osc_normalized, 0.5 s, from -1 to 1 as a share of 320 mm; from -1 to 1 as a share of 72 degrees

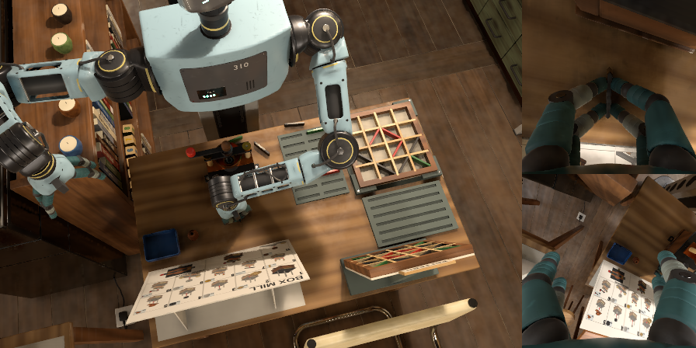R 286 -395 353, 0 0 -100, -50 87 0, 112, tips 19 -66 131, 19 66 131, -19 66 131, -19 -66 131. L 325 -54 12, -2 9 -100, -25 96 9, 0, tips 19 8 130, 19 -8 131, -19 -9 130, -19 7 130. Base. Camera 686 -37 1232, -35 6 -93, 23 97 -2

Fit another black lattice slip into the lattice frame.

[0.000, 0.000, 0.000, 0.000, 0.000, 0.000, -1.00, 0.000, 0.000, 0.000, 0.000, 0.000, 0.000, 0.000, 0.000, 0.000, 0.000, 0.000, 0.000, -0.011, 0.070, 0.155, 0.001, 0.000, 0.014, 1.00, 0.000, 0.000, 0.000, 0.000, 0.000, 0.000, 0.000, 0.000, 0.000, 0.000, 0.000, 0.000, 0.000, 0.000, 0.000]
